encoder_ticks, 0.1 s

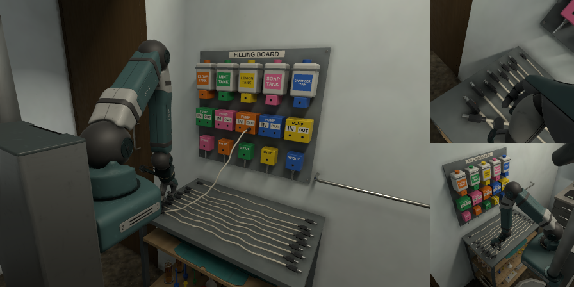R joints -21 45 136 -28 15, 407 156 62, -20 9 -98, 97 15 -19, 12, tips 17 28 106, 17 66 108, 7 44 74. Torso joints 803. Base. Camera -251 -489 591, 82 50 -28, 53 -85 3
1812,2558,3593,1734,2217,12,17,28,106,17,66,108,7,44,74,803,0,0,2048

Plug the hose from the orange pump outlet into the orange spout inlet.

1812,2629,3557,1689,2185,12,17,28,106,17,66,108,7,44,73,803,0,0,2048
